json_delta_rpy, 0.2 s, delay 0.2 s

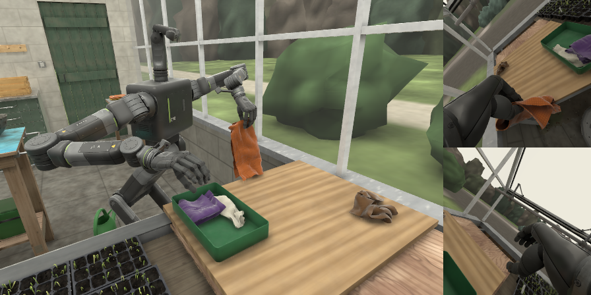R 441 -448 1030, 70 -3 -71, 71 -4 70, 50, tips 15 15 125, 21 79 125, 4 79 126, -12 80 122, -28 81 110. L 360 135 1022, 2 -2 -100, -86 52 -2, 0, tips 14 -38 125, 21 -51 126, 4 -48 126, -13 -47 122, -28 -49 109. Base. Camera 782 -996 1379, -41 84 -36, 91 42 -4

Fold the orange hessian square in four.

{"left": {"position": {"x": -1.8, "y": 0.9, "z": -15.9}, "rotation": {"roll": 0.1, "pitch": 0.2, "yaw": 0.0}}}
